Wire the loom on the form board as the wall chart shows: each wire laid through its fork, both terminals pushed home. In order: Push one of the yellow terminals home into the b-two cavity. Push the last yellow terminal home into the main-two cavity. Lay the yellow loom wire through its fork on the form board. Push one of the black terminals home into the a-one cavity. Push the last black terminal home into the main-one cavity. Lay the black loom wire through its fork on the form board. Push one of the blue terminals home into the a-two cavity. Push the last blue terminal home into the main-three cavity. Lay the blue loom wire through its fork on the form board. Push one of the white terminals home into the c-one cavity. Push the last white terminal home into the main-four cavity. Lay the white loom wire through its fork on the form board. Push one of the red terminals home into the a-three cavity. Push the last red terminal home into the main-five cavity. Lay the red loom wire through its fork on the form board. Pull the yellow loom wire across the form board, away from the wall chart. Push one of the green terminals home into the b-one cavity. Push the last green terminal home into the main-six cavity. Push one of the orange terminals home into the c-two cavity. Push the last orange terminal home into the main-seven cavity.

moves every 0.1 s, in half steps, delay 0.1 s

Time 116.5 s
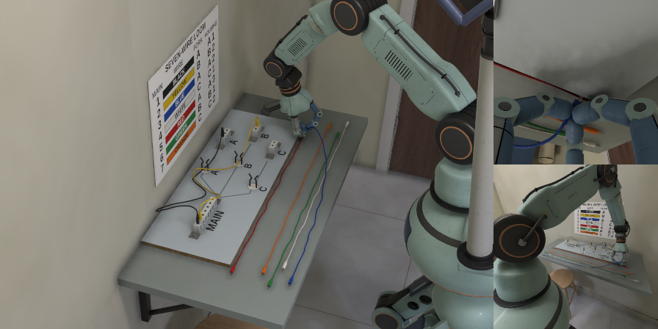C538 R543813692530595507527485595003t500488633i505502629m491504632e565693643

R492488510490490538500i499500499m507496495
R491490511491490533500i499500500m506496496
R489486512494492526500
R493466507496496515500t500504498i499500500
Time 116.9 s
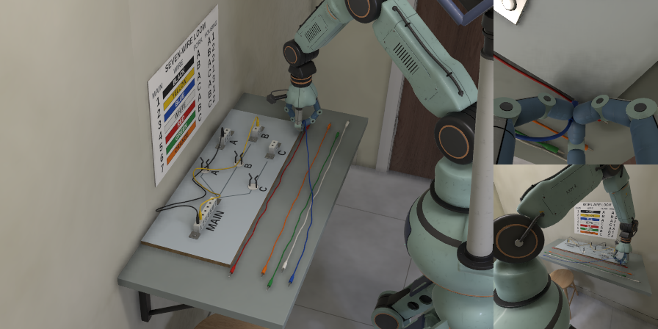C538 R540810694505600502522498598003t500489633i506503630m491506633e572686644

R497448502
R500462500
hold
hold
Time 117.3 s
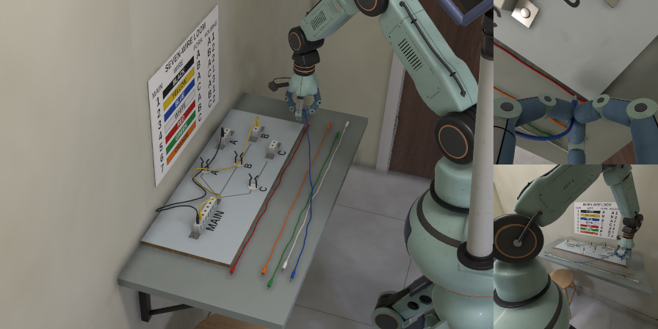C538 R540802694500600500521500598003t500490633i506504631m492506633e576681643

hold
hold
hold
hold
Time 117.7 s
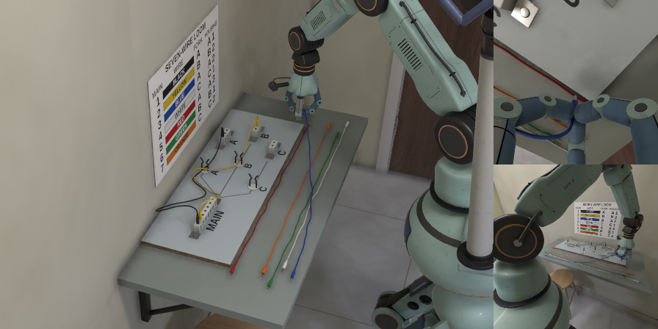C538 R540802695500600500521500598003t500490633i506504631m492506633e576681643

R487454495
R472410491500498500500t500506496i496498497m507495494
R459406482501488502500i495497497m508494494
R450428476502476503500t500507495i494496495m510493492
